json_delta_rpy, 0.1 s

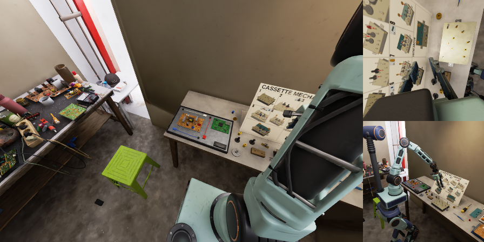R 480 -226 960, 29 -22 -93, -92 -34 -21, 38. Base. Camera -11 163 1462, 56 22 -80, 37 -93 0

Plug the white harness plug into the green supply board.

{"arm": {"position": {"x": 2.5, "y": 23.8, "z": 0.6}, "rotation": {"roll": -3.0, "pitch": 3.5, "yaw": 7.3}, "grip": 0.26}}
